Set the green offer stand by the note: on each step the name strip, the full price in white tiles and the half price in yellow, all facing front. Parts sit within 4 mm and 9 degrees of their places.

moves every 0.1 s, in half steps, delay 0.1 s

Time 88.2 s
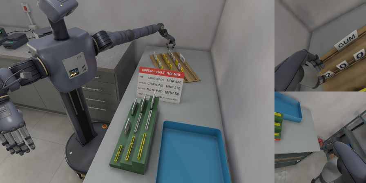C541 R402622332500600500562500421096t515488623i521606624m504606625r487607622l472604602e313607346 L573676606502600500402502481016t515469625i524437625m506438625r490460566l479461559e481628562

L503540500
L503534500t500495500i500503501m500504500
L500522500t500494500i500504501m500505500
L499510498t500494500i500505500m500505500
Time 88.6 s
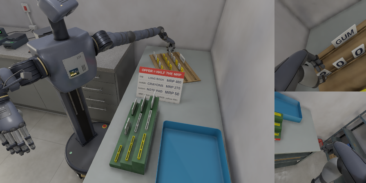C541 R402622332500600500562500421096t515488623i521606624m504606625r487607622l472604602e313607346 L574684605502600500402502481012t515466625i524439626m506440626r490460566l479461559e483630560

Lt500494500i499507500m500505500
L500500500t500494500i500507500m500505500
Lt500495499i500507499m500505499
Lt500494498i499503499m500502499
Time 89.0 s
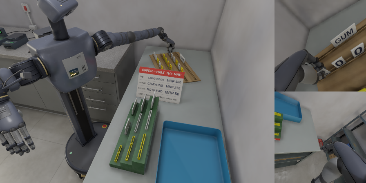C541 R402622332500600500562500421096t515488623i521606624m504606625r487607622l472604602e313607346 L574685605502600500402502481001t515461626i524445627m506445626r490460566l479461559e483631560

L500498500t501488496i498504498m500503498r500500498l500499499
L500482500t501483494i498507497m500506497r500500497l501500497
L500460497m500507496r500500497l501500497
L497432484500502500500t502484494i498509497m499508496r500500497l501500497
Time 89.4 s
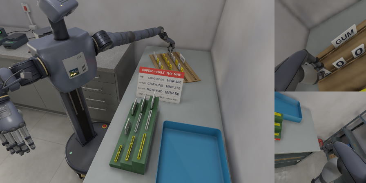C541 R402622332500600500562500421096t515488623i521606624m504606625r487607622l472604602e313607346 L574682606502600500402502481000t515460625i524446626m507445626r490460564l479461557e483630560

L490414466500504500500r500500497
L484418440500506500500r500500497l500500498
L477434417500506500500e446512519
L475450401500506500500r500499497l500500498e448518515
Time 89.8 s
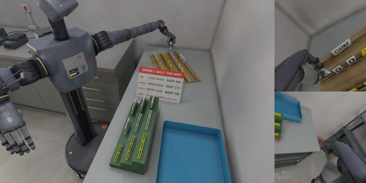C541 R402622332500600500562500421096t515488623i521606624m504606625r487607622l472604602e313607346 L572666596502600501401502485000t515460625i524446626m506445625r490460560l479461554e475628565

L472460395498506501500e454516510
L473464393498506501500e464512507
L473464393498506501500t502484494r499499498l500499499
L471466391498506501500
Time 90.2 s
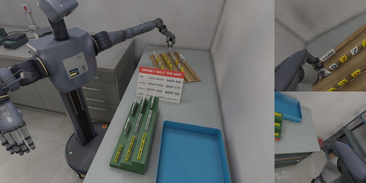C541 R402622332500600500562500421096t515488623i521606624m504606625r487607622l472604602e313607346 L566657574502600501401503489000t515460625i524446626m506445625r491459558l479461553e465631567

L471468391497506500500
L471470391498506501500i498509496r500498499l500499499e493504501
L468470391498506501500e506502498
L470472389498506501500e507500499
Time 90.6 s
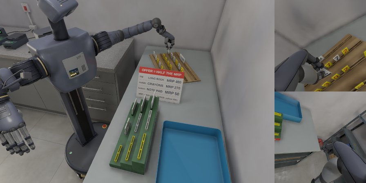C541 R402622332500600500562500421096t515488623i521606624m504606625r487607622l472604602e313607346 L559650551503600501400503492000t515460625i524446626m506445625r490457556l478459551e461631568

L468472391498506501500e517492499
L468474391498508501500e526486497
L468474391498508501500e529488497
L467476389500506500500e539484493
